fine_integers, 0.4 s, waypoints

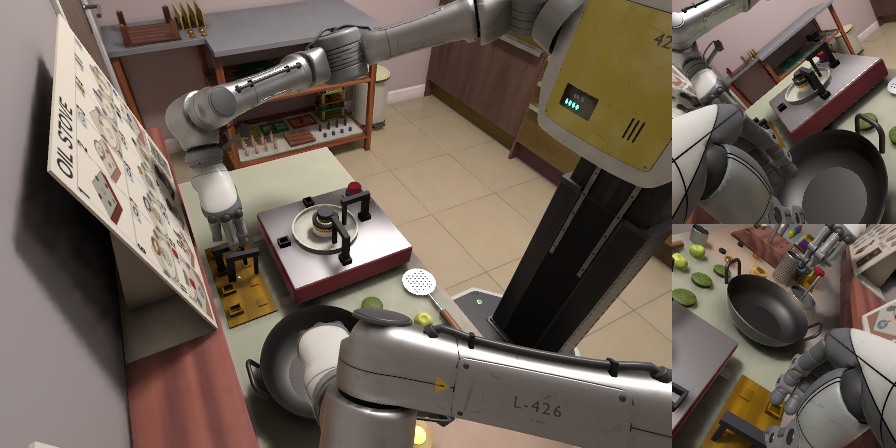R 732 -225 137, 0 0 -100, 5 100 0, 19, tips 16 33 134, 25 69 135, 7 68 135, -11 44 71. L 684 118 160, -3 -19 -98, 14 97 -19, 26, tips 15 -30 134, 26 -72 136, 7 -72 135, -11 -43 71. Base. Camera 799 350 699, -32 -64 -69, -90 44 1
73151,-22527,13667,774,31393,-17,1928,1567,3294,13396,2533,6855,13529,695,6829,13502,-1058,4376,7146,68441,11816,16012,-2173,-31012,2975,2594,1513,-2966,13406,2560,-7175,13590,681,-7184,13548,-1101,-4342,7098,0,0,0

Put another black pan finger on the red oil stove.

73035,-22604,13612,674,31398,44,1924,1581,3279,13398,2538,6872,13534,693,6832,13507,-1058,4392,7105,69345,13659,15815,-4199,-30643,3077,2724,1546,-2969,13409,2562,-7254,13595,679,-7188,13545,-1106,-4396,7054,-20,-2,2
